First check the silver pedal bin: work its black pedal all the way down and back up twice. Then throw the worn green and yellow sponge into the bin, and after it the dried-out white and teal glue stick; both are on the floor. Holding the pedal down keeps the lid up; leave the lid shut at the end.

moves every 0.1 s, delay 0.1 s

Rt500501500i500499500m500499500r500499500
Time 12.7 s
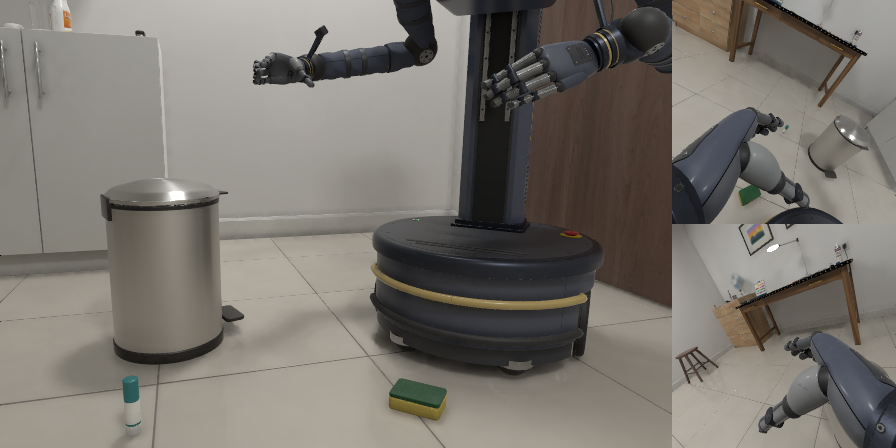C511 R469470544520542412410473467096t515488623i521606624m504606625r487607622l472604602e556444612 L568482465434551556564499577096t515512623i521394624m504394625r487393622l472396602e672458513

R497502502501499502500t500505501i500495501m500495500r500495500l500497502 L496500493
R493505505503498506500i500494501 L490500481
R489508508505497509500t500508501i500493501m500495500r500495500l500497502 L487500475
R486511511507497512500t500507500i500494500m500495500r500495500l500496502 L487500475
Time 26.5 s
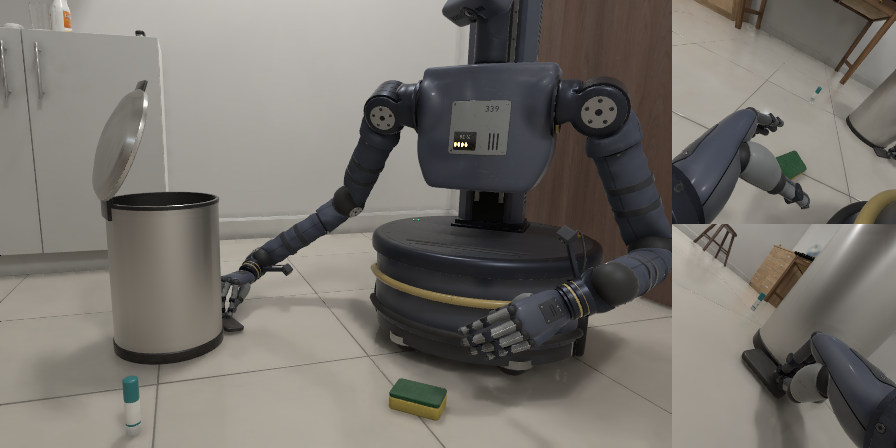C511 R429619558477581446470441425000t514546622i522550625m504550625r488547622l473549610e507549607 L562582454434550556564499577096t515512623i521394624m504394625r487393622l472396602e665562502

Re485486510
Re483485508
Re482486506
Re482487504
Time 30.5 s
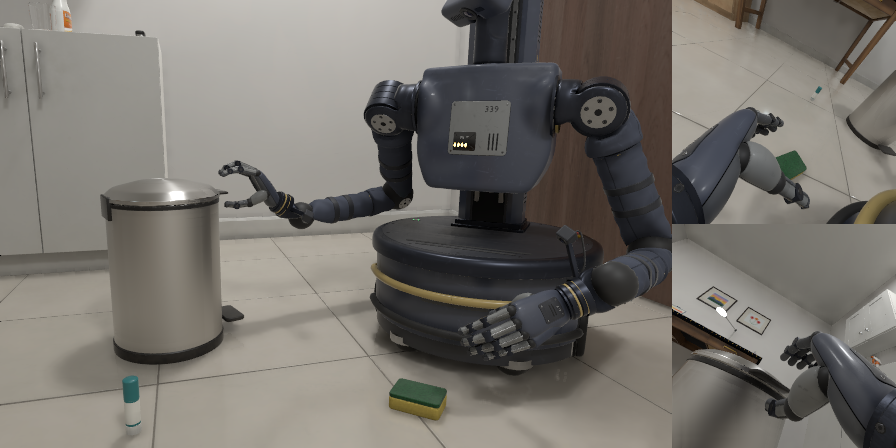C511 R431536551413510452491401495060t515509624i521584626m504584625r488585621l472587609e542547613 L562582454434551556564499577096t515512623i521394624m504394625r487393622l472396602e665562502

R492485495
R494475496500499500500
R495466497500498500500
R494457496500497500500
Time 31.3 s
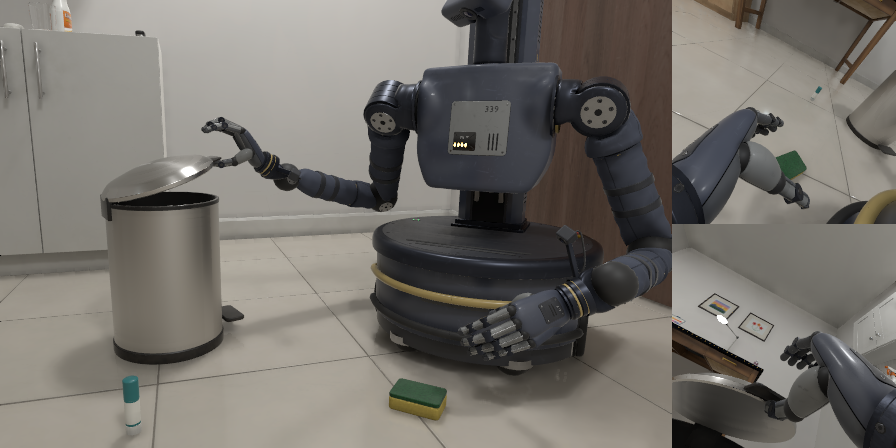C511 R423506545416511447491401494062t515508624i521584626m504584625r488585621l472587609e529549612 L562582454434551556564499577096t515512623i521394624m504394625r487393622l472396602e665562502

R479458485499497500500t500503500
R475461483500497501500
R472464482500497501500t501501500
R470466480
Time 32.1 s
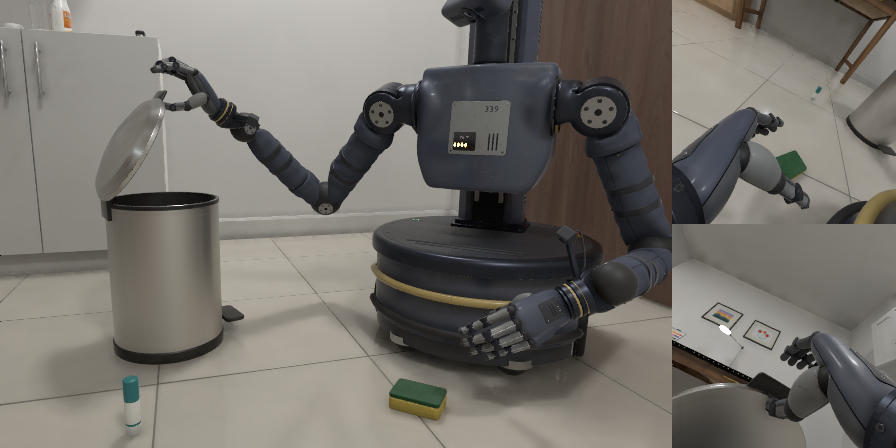C511 R398476528421511440492401493059t515510624i521584626m504584625r488585621l472587609e486546596 L562582454434551556564499577096t515512623i521394624m504394625r487393622l472396602e665562502

R467486477t501500501
R471490480500498501500
R475493483
R480495487500499500500t501499500
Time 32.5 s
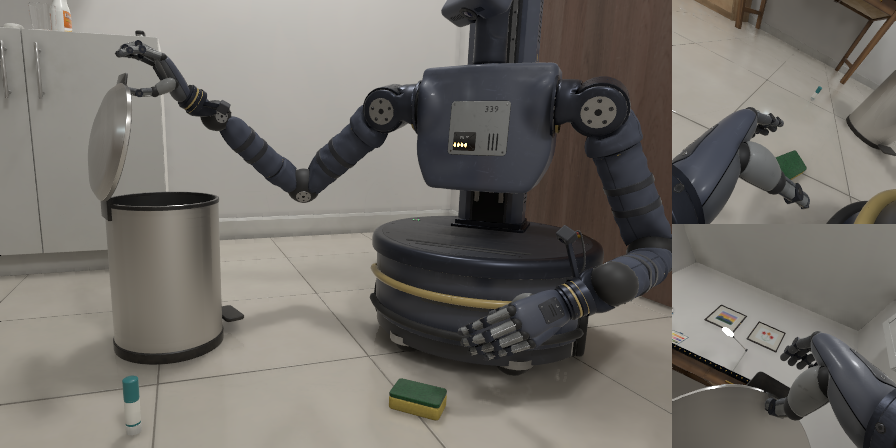C511 R385471519423510437492401493059t516510625i521584626m504584625r488585621l472587609e474537592 L562582454434551556564499577096t515512623i521394624m504394625r487393622l472396602e665562502

R486496490500499500500
R493498495
Rt499500500
R500500500
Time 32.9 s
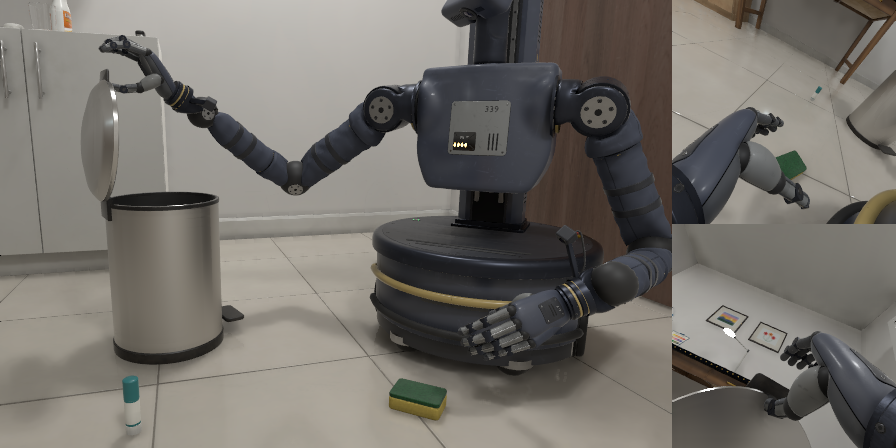C511 R382470516424510436492401493060t516509625i521584626m504584625r488585621l472587609e470533591 L562582454434551556564499577096t515512623i521394624m504394625r487393622l472396602e665562502

hold
R503500501t500494500i500506500m500506500r500506500l500505500
R511500506t500486500i500515500m500514500r500513500l500512497
R522500511t500483499i500516500m500517500r500516500l500513495
R534502514500498499500l500509496
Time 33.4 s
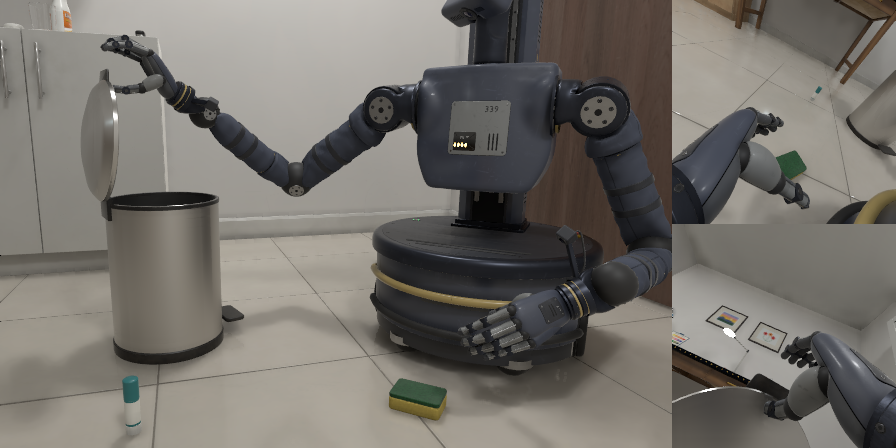C511 R385470518423510436493401493081t515499625i521595626m504594626r488595622l472595607e474536592 L562582454434551556564499577096t515512623i521394624m504394625r487393622l472396602e665562502

R541506513500495499500i500504499
R544514504501492498500t500499500i500501500m500501500
R543522494503488497500
R539527486504486495500
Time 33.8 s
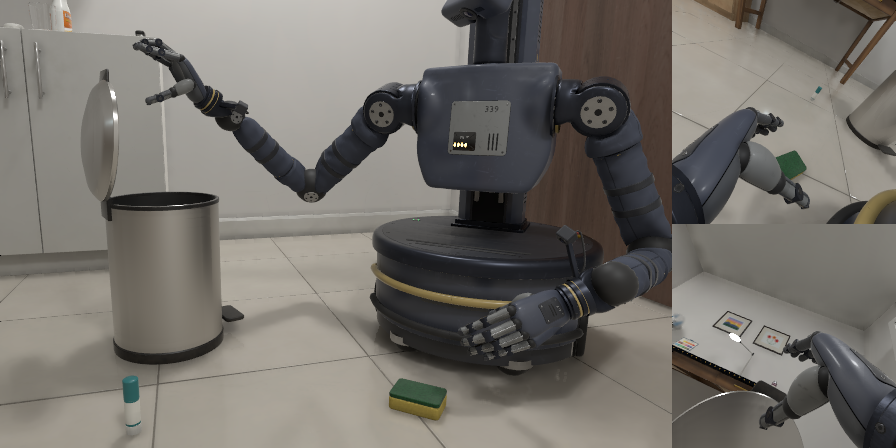C511 R403475521429513430491401491096t515491624i521601626m504602625r488602622l472602604e485538605 L562582454434551556564499577096t515512623i521394624m504394625r487393622l472396602e665562502

R535530481505485494500
R533533480505484494500
R533533481505484494500
R533534483506485493500
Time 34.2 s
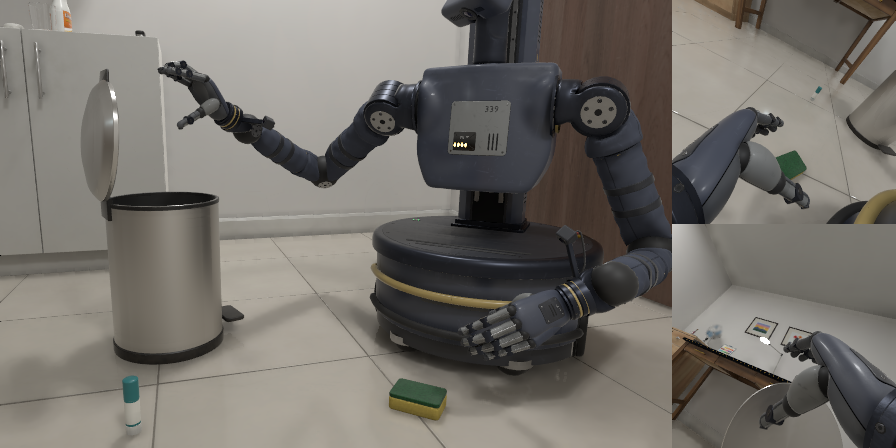C511 R419489513448523418486403481096t515491624i521602625m504602625r488602622l472602604e490524620 L562582454434551556564499577096t515512623i521394624m504394625r487393622l472396602e665562502

R533535485507486492500
R534536487507486491500e501472513
R534536488507487491500e501481508
R533536490507488491500e502489505
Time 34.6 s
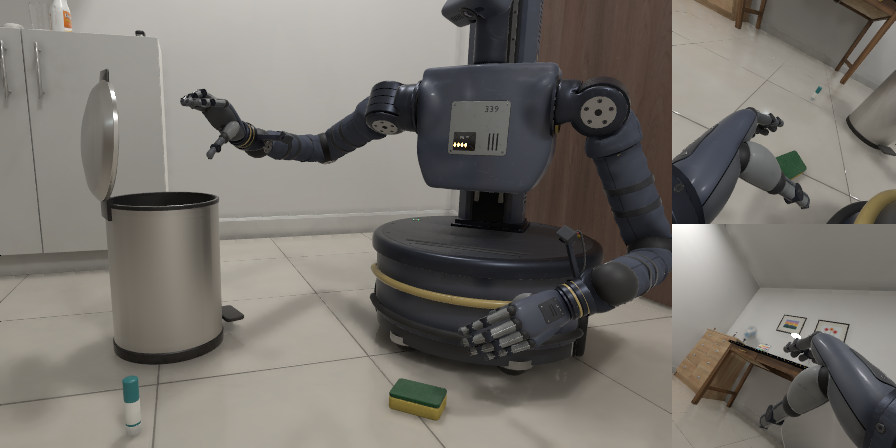C511 R434505507469537412480407469096t515491624i521602625m504602625r488602622l472602604e491512626 L562582454434551556564499577096t515512623i521394624m504394625r487393622l472396602e665562502

R534536490508489491500e501492503
R534536490508490491500e501497502
R534536490508490491500e499499500
R535535489508491491500
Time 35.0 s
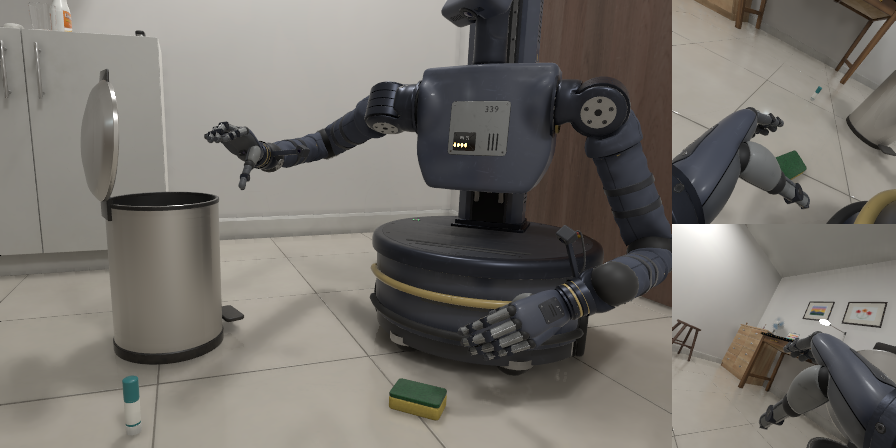C511 R450521503488549414474415455096t515491624i521602625m504602625r488602622l472602604e492511627 L562582454434551556564499577096t515512623i521394624m504394625r487393622l472396602e665562502

R536534488509492491500
R536533487510493491500
R536532485510494492500
R537531483510495493500
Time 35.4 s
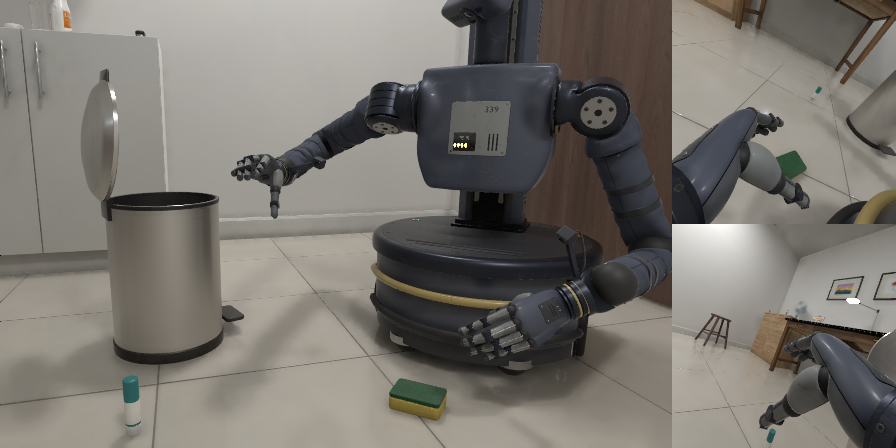C511 R466536498505561421469425441096t515491624i521602625m504602625r488602622l472602604e489512625 L562582454434551556564499577096t515512623i521394624m504394625r487393622l472396602e665562502

R537530482510495494500
R538529480510495494500
R538529479511496494500
R537528478511496494500
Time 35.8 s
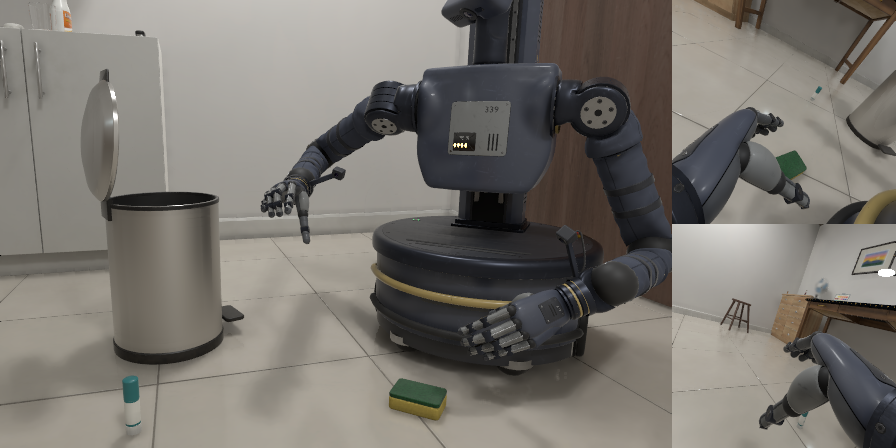C511 R483550490516571431467438429096t515491624i521602625m504602625r488602622l472602604e487524618 L562582454434551556564499577096t515512623i521394624m504394625r487393622l472396602e665562502

R536528477511496495500
R536529476511495495500
R537529476510495495500
R536529477510495495500
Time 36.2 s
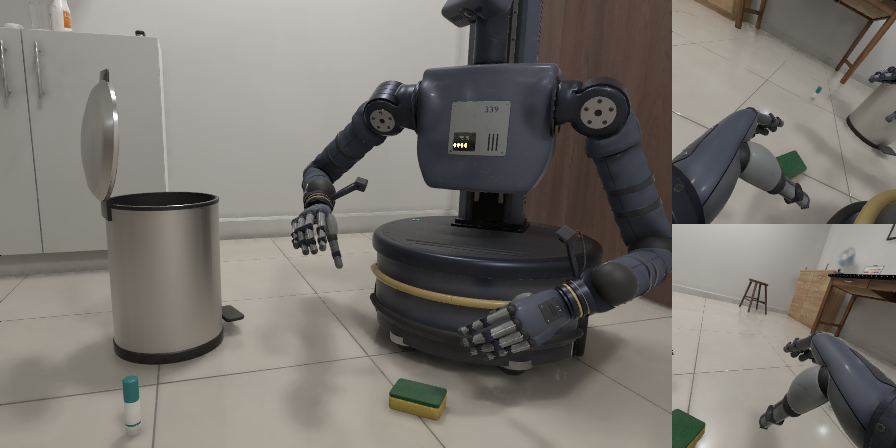C511 R499563480526579445468454418096t515491624i521602625m504602625r488602622l472602604e486539605 L562582454434551556564499577096t515512623i521394624m504394625r487393622l472396602e665562502

R535530477511494495500
R535532477511494494500
R535532478510494494500
R534533479509493493500
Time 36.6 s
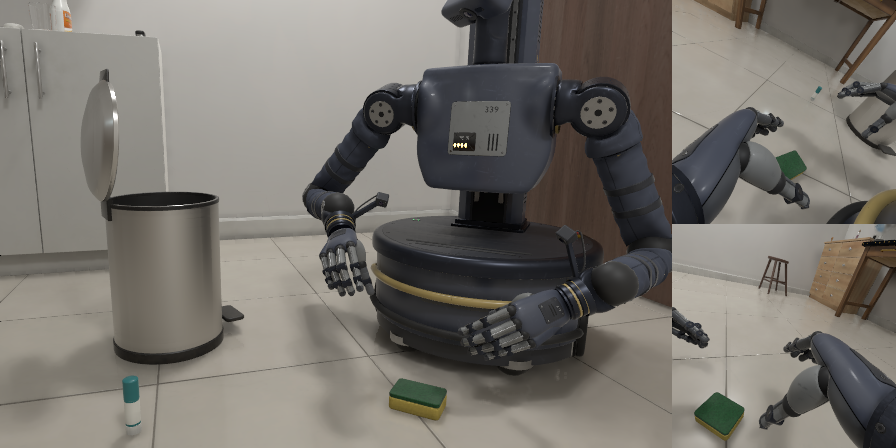C511 R516576471537584461472470409096t515491624i521602625m504602625r488602622l472602604e488551589 L562582454434551556564499577096t515512623i521394624m504394625r487393622l472396602e665562502

R532535481509493493500
R526538484508495494500
R520538488506496496500
R512533493503497498500
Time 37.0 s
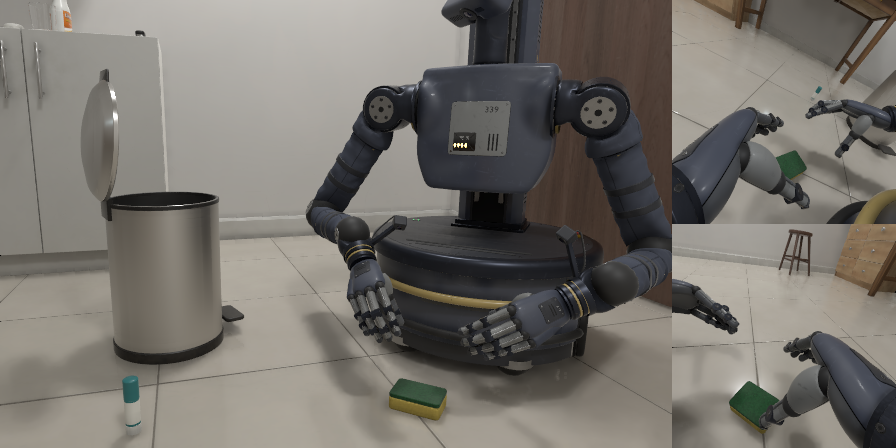C511 R529592464547584475478484404096t515491624i521602625m504602625r488602622l472602604e491558576 L562582454434551556564499577096t515512623i521394624m504394625r487393622l472396602e665562502

R505525497501499499500
R501514499
hold
hold
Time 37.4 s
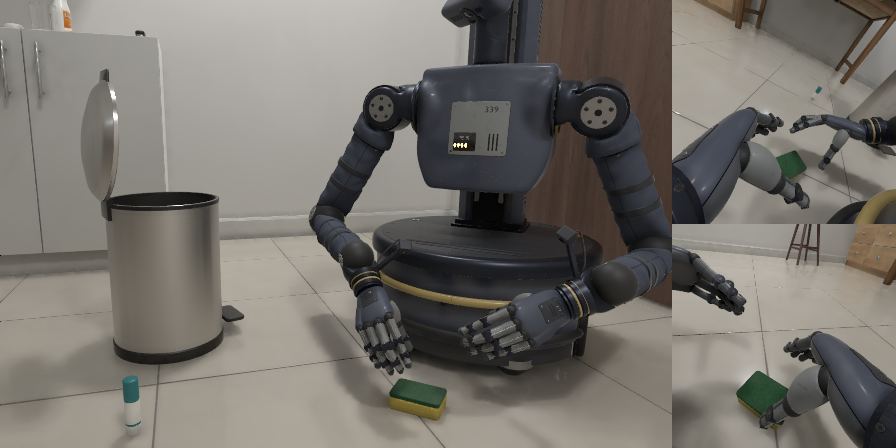C511 R531601463549584478480486403096t515491624i521602625m504602625r488602622l472602604e493559575 L562582454434551556564499577096t515512623i521394624m504394625r487393622l472396602e665562502

hold
hold
R504509499
R507519498500499500500
R509527497
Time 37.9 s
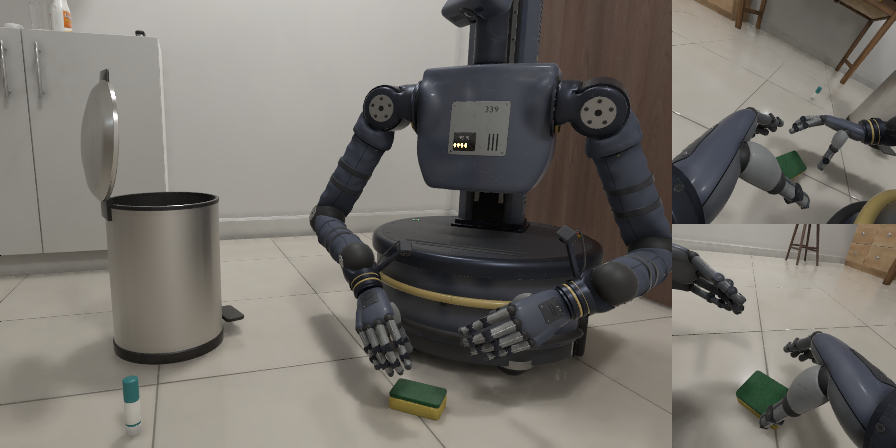C511 R532604463549584478480486403096t515491624i521602625m504602625r488602622l472602604e494560574 L562582454434551556564499577096t515512623i521394624m504394625r487393622l472396602e665562502

R508529497500499500500
R506528498
R503525499
R501519500
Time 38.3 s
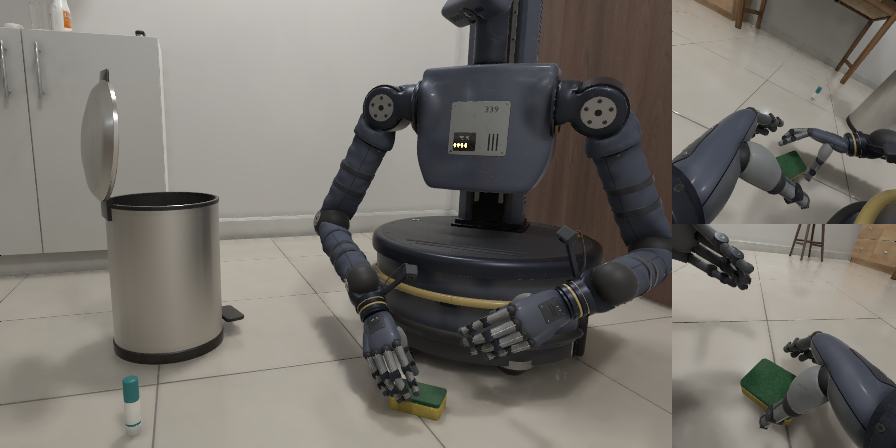C511 R535616462549584478481486403096t515491624i521602625m504602625r488602622l472602604e496562571 L562582454434551556564499577096t515512623i521394624m504394625r487393622l472396602e665562502

R499514500
R499508500
hold
hold
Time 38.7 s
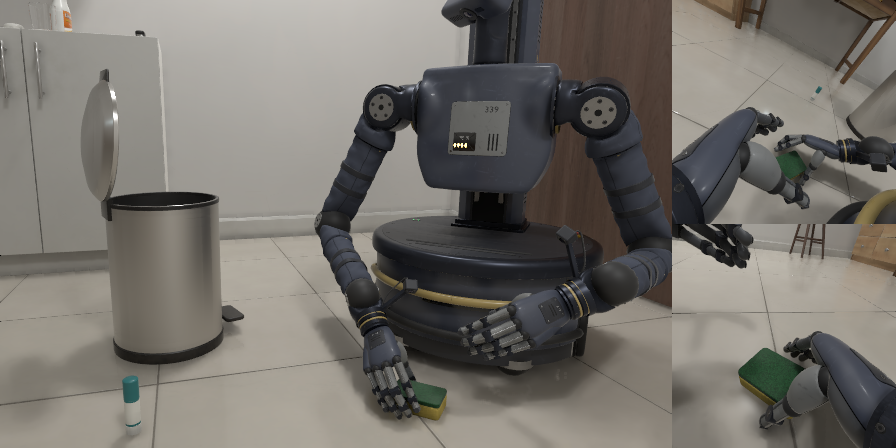C511 R535621462549584478481486403096t515491624i521602625m504602625r488602622l472602604e496562570 L562582454434551556564499577096t515512623i521394624m504394625r487393622l472396602e665562502

hold
Rt500508500i500492500m500492500r500492500l500494503
Rt500512500i500488500m500488500r500488500l500491504
Rt500511500i500489500m500488500r500488500l500490504
Rt500510500i500490500m500488500r500488500l500491503
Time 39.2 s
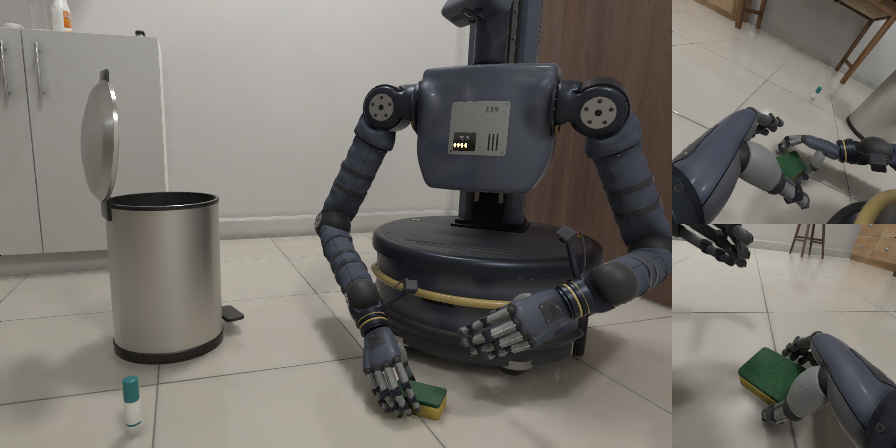C511 R535621462549584478481486403074t515503625i521591626m504591625r488591622l472593608e497562570 L562582454434551556564499577096t515512623i521394624m504394625r487393622l472396602e665562502

Rt500512500i500489500m500488500r500488500l500488501
Rt500512500i500490500m500488500r500488500l500486501
Rt500511500i500490500m500495500r500495500l500494500
Rt500504500i500495500m500495500r500495500l500496500
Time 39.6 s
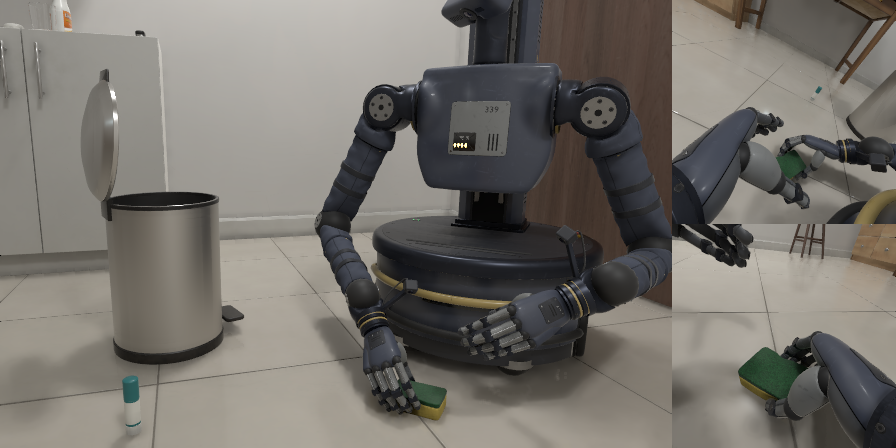C511 R535621462549584478481486403054t515512625i521581626m504580626r488578622l472579609e497562570 L562582454434551556564499577096t515512623i521394624m504394625r487393622l472396602e665562502

Rt500497500i500495500m500495500
hold
Ri500495500
Rt500503500i500498499m500498499r500497500l500497500
Rt501511500i500495499m500497499r500497500
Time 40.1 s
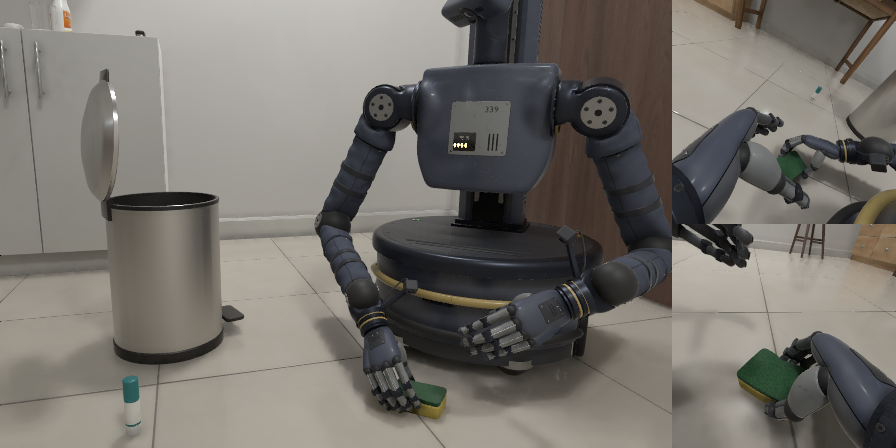C511 R535621462549584478481486403057t515506625i521579626m504576626r488575622l472576609e497562570 L562582454434551556564499577096t515512623i521394624m504394625r487393622l472396602e665562502

Rt501518499i500492499m500495499
Rt501520498i500491499m500495499
Rt501519498i500489499m500493499r500496500l500497500
Rt501517497i500489498m500492498r500494500l500495500
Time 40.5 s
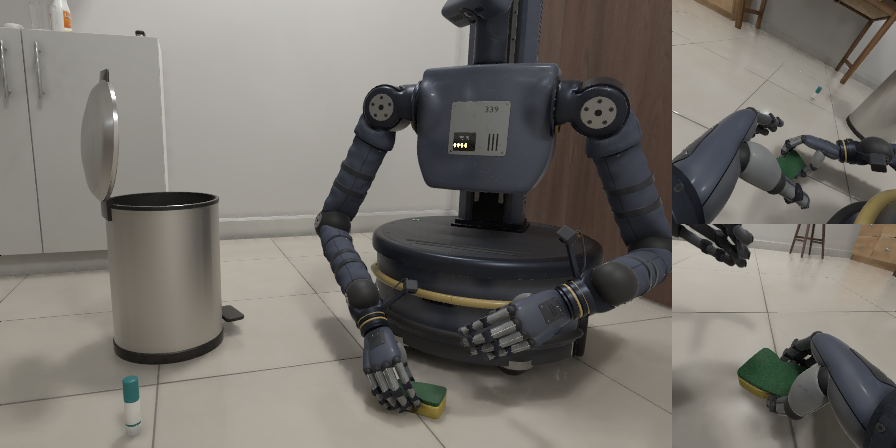C511 R535621462549584478481486403043t515517624i521575625m504574625r488573622l472574609e497562570 L562582454434551556564499577096t515512623i521394624m504394625r487393622l472396602e665562502

Rt501515497i500489498m500491498r500492500l500494500
Rt500512498m500492499r500492499l501495500
Rt500507499i500493499m500494499l501496500
Rt500505500i500495500m500496500r500494499
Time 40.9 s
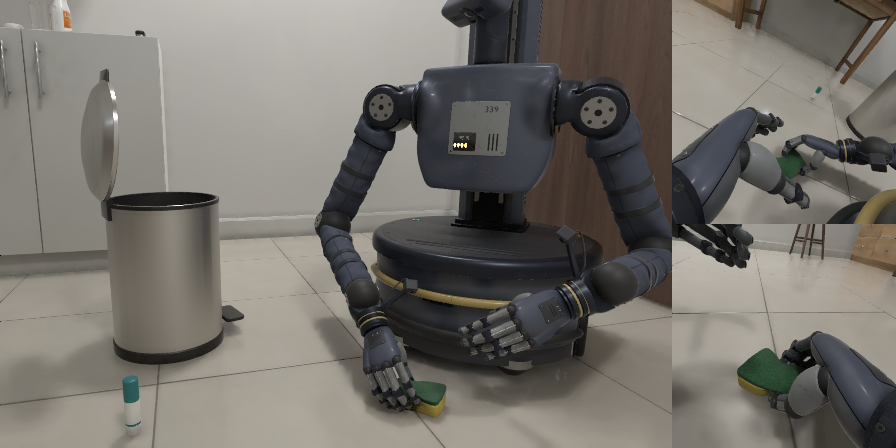C511 R535621462549584478481486403035t516520624i521571625m504568625r488568622l472567609e497562570 L562582454434551556564499577096t515512623i521394624m504394625r487393622l472396602e665562502

Rt500503500l500497500
Ri500496500
Rr500495499
Rt500506499
R501497501t500505499i500496499
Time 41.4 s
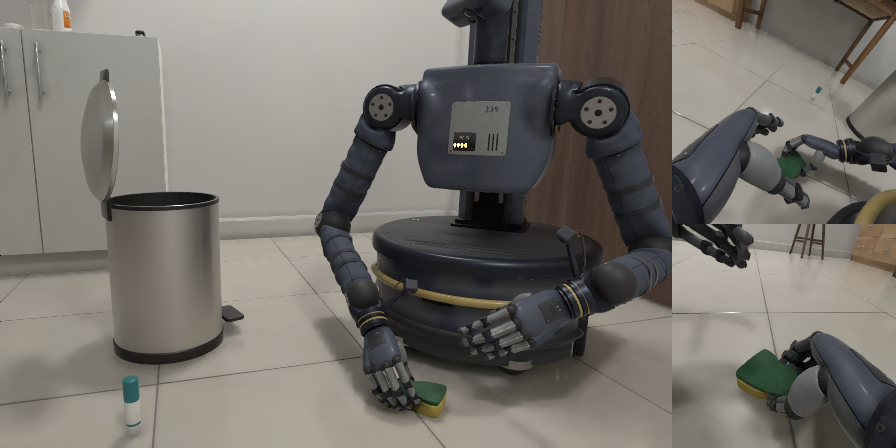C511 R535621462549584478481486403040t516515624i521572626m504568626r487567622l472565609e497562570 L562582454434551556564499577096t515512623i521394624m504394625r487393622l472396602e665562502

R501486501t500505500
R499471500i500497499
R495459500500501499500t500506500
R489454502501502498500
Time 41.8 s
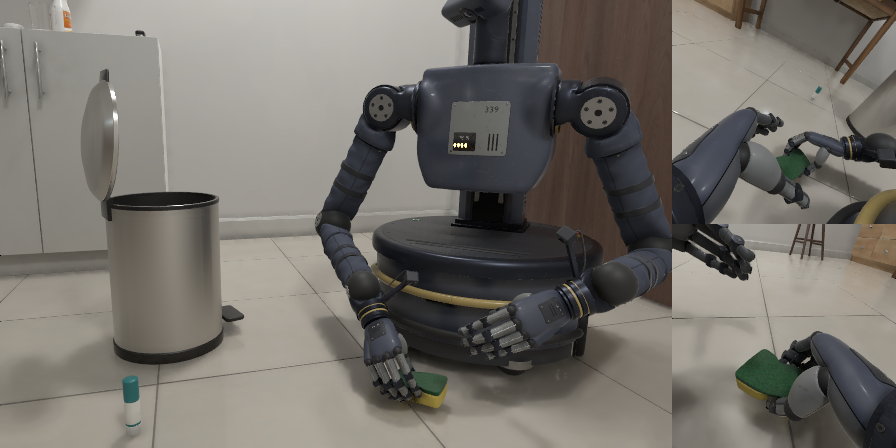C511 R535612462549584478481486403043t515512624i521572625m504568626r487565622l472565609e496561573 L562582454434551556564499577096t515512623i521394624m504394625r487393622l472396602e665562502

R478454504503504498500
R468459507504505497500
R461465510503507497500
R457470512503508497500
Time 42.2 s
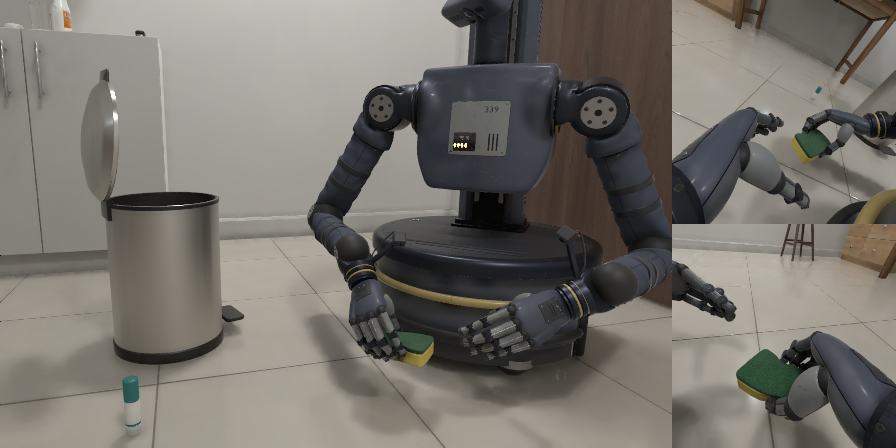C511 R524594464551583478474491404044t515511624i521572625m504568626r487565622l472565609e487555578 L562582454434551556564499577096t515512623i521394624m504394625r487393622l472396602e665562502

R456472513503509497500
R455472513503509497500
R455473514502509498500t500507500e482476518
R456472515501510499500e484475520
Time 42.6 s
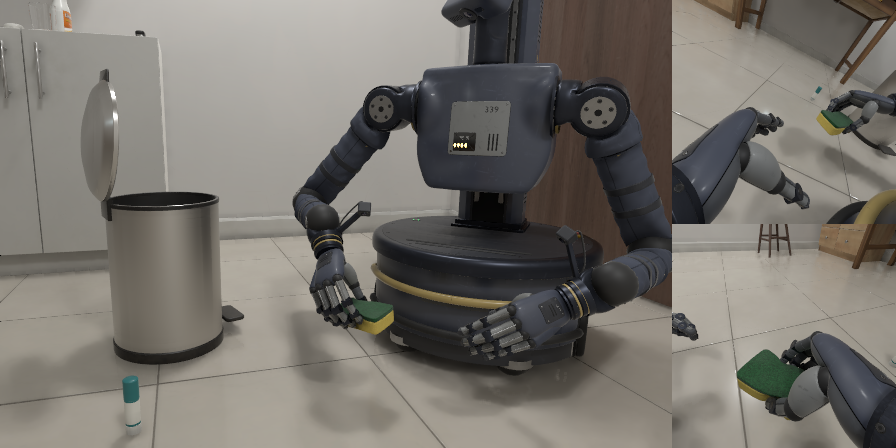C511 R504581470551582475461496408044t515511625i521572625m504568626r487565622l472565609e478545585 L562582454434551556564499577096t515512623i521394624m504394625r487393622l472396602e665562502

R457472516500510499500e484472522
R458471517500510500500
R459470519499510500500
R460469519498511500500
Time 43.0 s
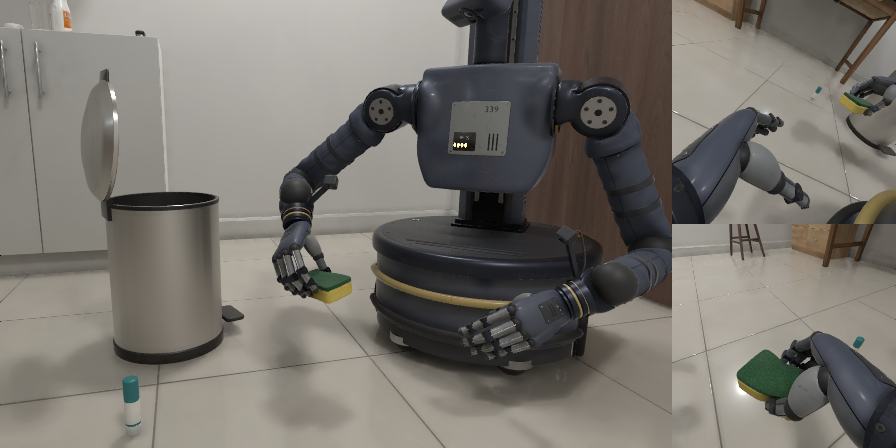C511 R486569477547582467447496415044t515510625i521572625m504568626r487565622l472565609e471532595 L562582454434551556564499577096t515512623i521394624m504394625r487393622l472396602e665562502

R460470519498511501500
R461469519498512501500
R461468519499513501500e508490518
R460468518499513500500
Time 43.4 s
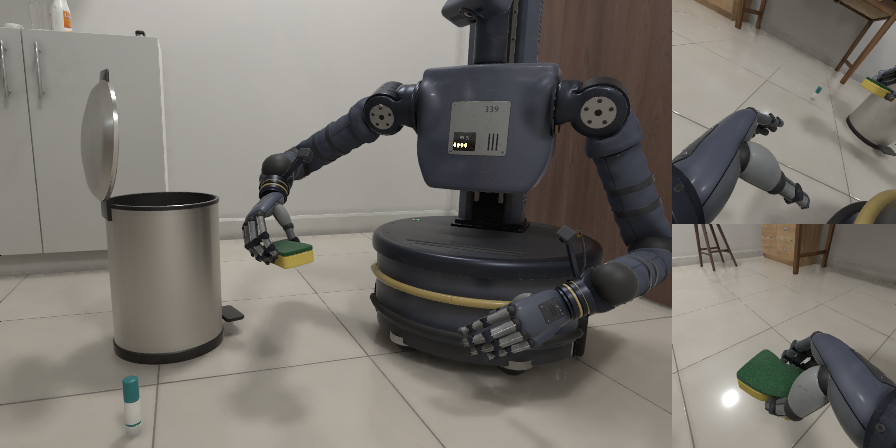C511 R468555485540581457433493426045t515510625i521572625m504568626r487565622l472564609e472522605 L562582454434551556564499577096t515512623i521394624m504394625r487393622l472396602e665562502

R460468516499513500500
R459468515500514500500
R458468513501515500500
R458469511501514499500
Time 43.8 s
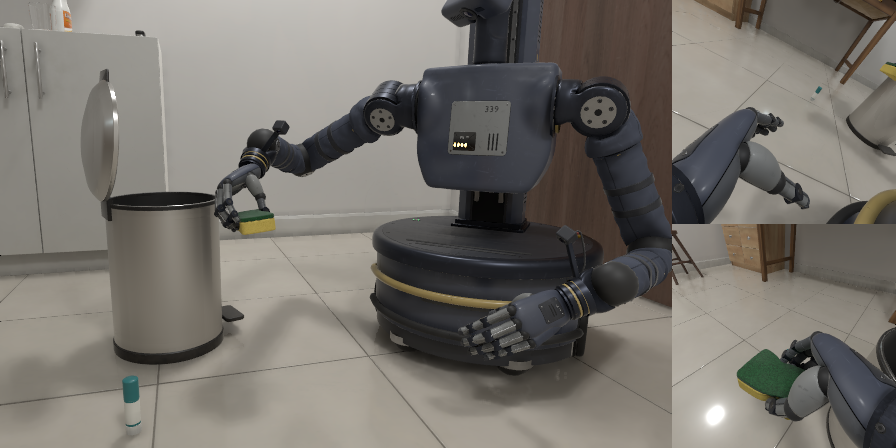C511 R450541491530581449420493441045t515510625i521572625m504568626r487565622l472564609e473522607 L562582454434551556564499577096t515512623i521394624m504394625r487393622l472396602e665562502

R457470512501514499500
R457473516500513500500
R457478522500511500500
R458485529500509500500e502499503
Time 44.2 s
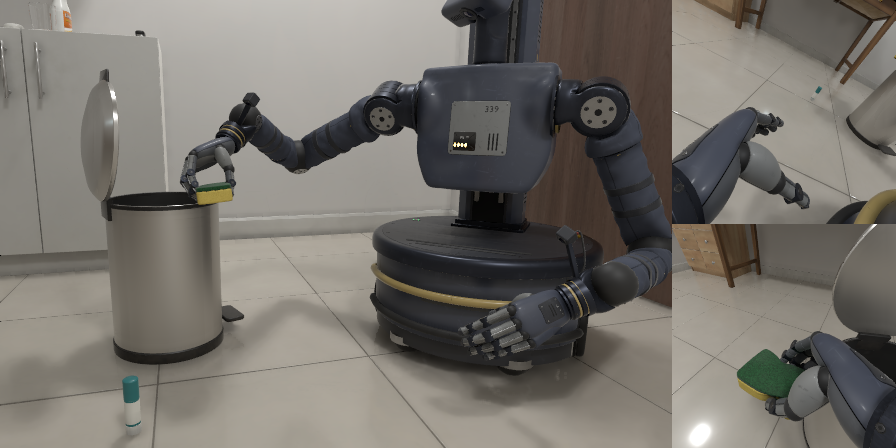C511 R432528497521581445410494458045t515510625i521572625m504568626r487565622l472564609e471520605 L562582454434551556564499577096t515512623i521394624m504394625r487393622l472396602e665562502

R461491535499506500500e507504506
R464496539499504500500e511509507
R466499542499503501500e512510506
R468502543e510508505
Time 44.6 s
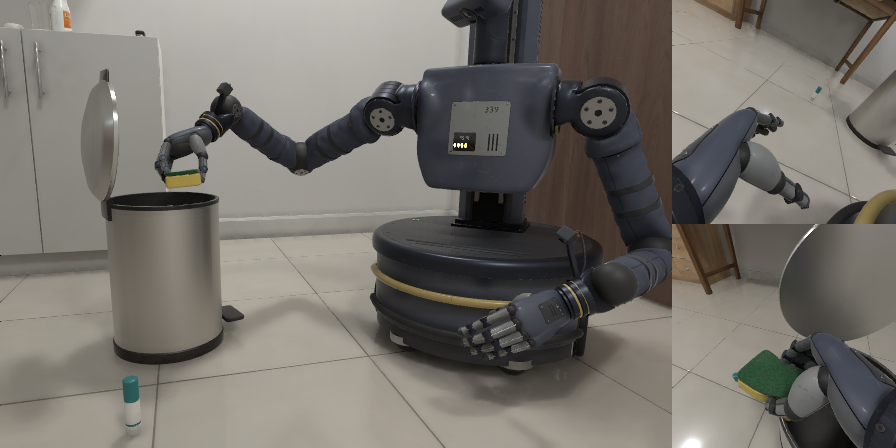C511 R415525512516580442406494465045t515510625i521572625m504568626r487565622l472564609e475522608 L562582454434551556564499577096t515512623i521394624m504394625r487393622l472396602e665562502

R472507542e509507504
R477511537e508507504
R483513528e507506503
R489512519e505505502
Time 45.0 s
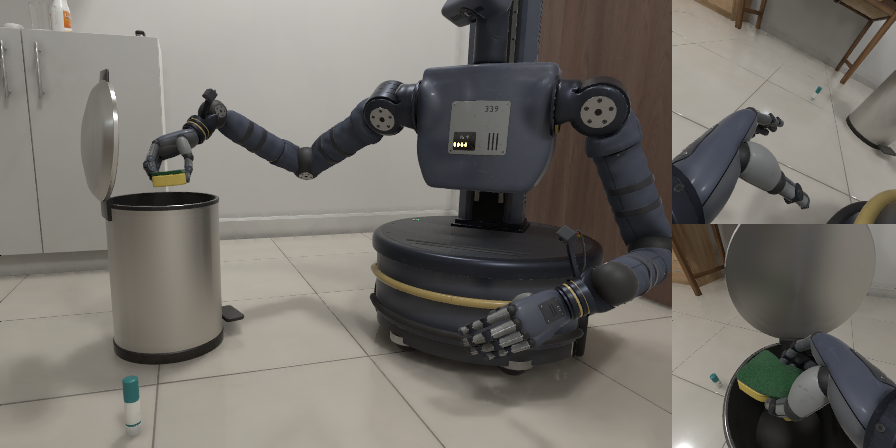C511 R403528529515580442406493466045t515510625i521572625m504568626r487565622l472565609e478525609 L562582454434551556564499577096t515512623i521394624m504394625r487393622l472396602e665562502

R495506509e503502501
hold
hold
hold
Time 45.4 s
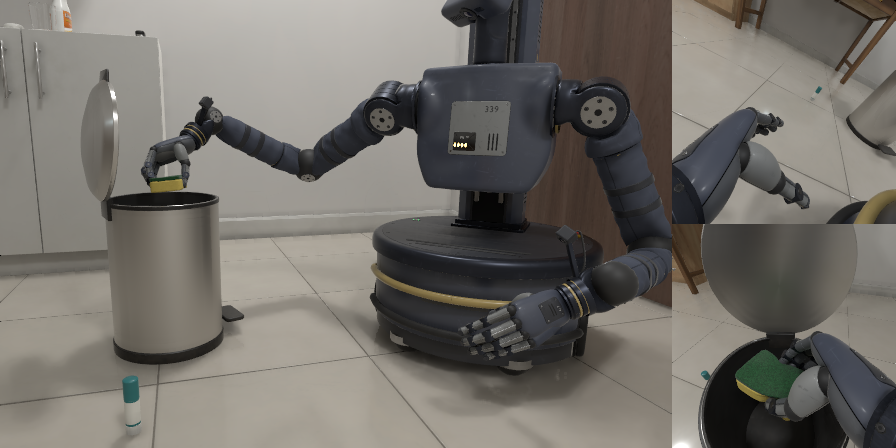C511 R401530533515580442406493466045t515510625i521572625m504568626r487565622l472564609e479526610 L562582454434551556564499577096t515512623i521394624m504394625r487393622l472396602e665562502

Rt500507500i500498500m500499500r500499500l500501500
R500499500t500501500i500506501m500508501r500509501l499510501
Rt500493500i500517500m500520500r500518501l498521501
R500498500t500490500i500520500m500518500r501523500l499527498
Rt500491500i499516499m500519498l501517497
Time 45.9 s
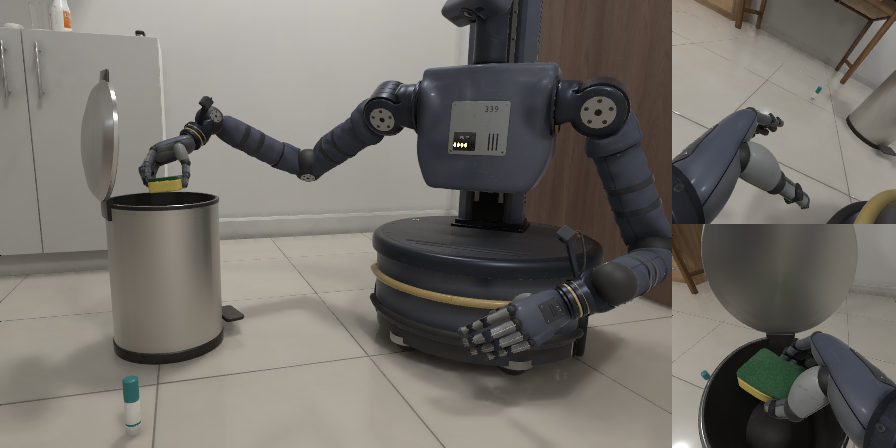C511 R401530533515580442406493466067t515504625i521588626m504585626r487582623l470585610e479526609 L562582454434551556564499577096t515512623i521394624m504394625r487393622l472396602e665562502

Ri499507499m500510499r500513498l502510497
R500499500i500501499
R500498500
Rt500501500r500501500
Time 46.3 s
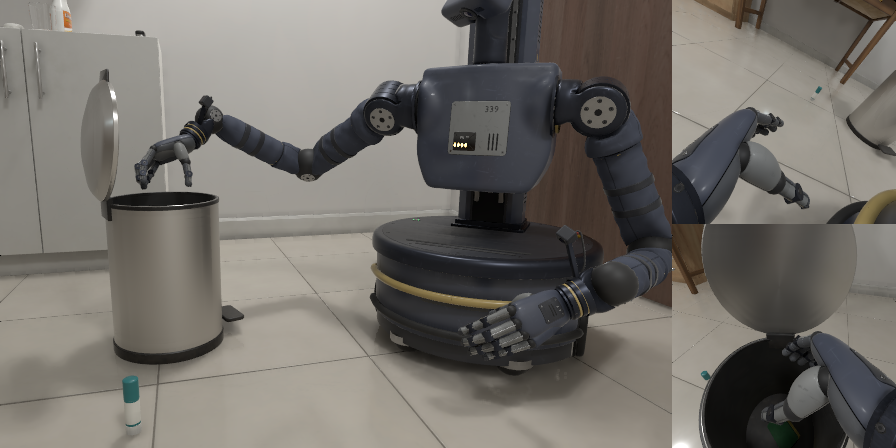C511 R401530533515580442406493466081t515498625i521594625m504595625r487595621l472594607e478526609 L562582454434551556564499577096t515512623i521394624m504394625r487393622l472396602e665562502

R501498498l500502499
R504498489
R508498478
R513498467500501502500
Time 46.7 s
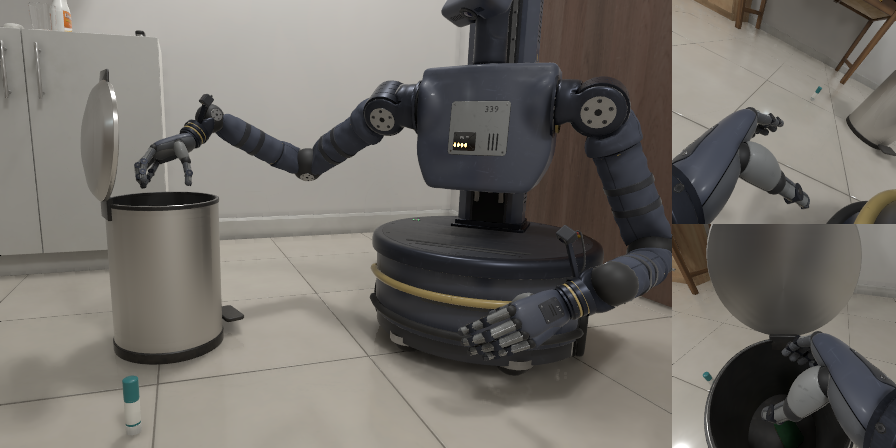C511 R403529528515580442406493466080t515499625i521594625m504595625r487595622l473593608e477525609 L562582454434551556564499577096t515512623i521394624m504394625r487393622l472396602e665562502

R517498460500503503500
R519499454501505505500
R519499452502506508500
R519500451501505509500
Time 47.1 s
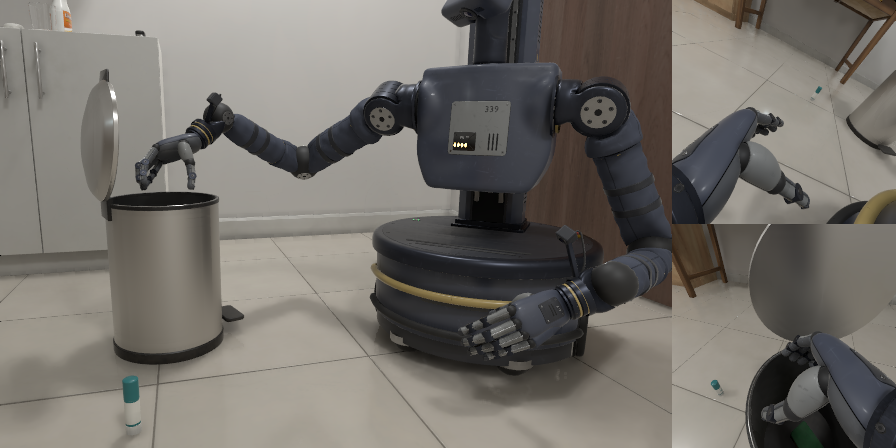C511 R410529509505582443405486472080t515499625i521594625m504595625r487595622l473593608e473523606 L562582454434551556564499577096t515512623i521394624m504394625r487393622l472396602e665562502

R517503450500503508500e480485486
R514508451499501507500e478482483
R511514453498499506500
R507523456498498504500
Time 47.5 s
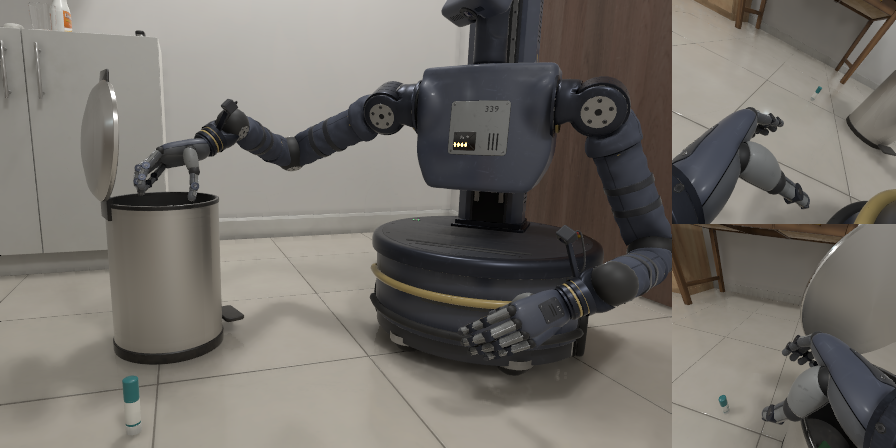C511 R416532488495581442407476474080t515499625i521594625m504595625r488595622l473593608e464516599 L562582454434551556564499577096t515512623i521394624m504394625r487393622l472396602e665562502

R503531459
R501536464
R500539466500500499500
R500541466501502498500
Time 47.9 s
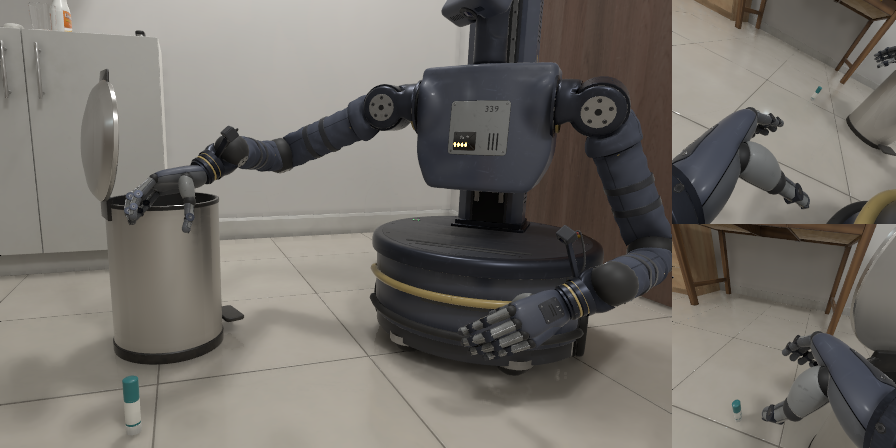C511 R417547472494581442407474473080t515499625i521594625m504595625r488595622l473593608e461522585 L562582454435551556564499576096t515512623i521394624m504394625r487393622l472396602e665562502

R500542466501504496500
R500542468501505494500
R498543469501506493500
R496544471500507493500
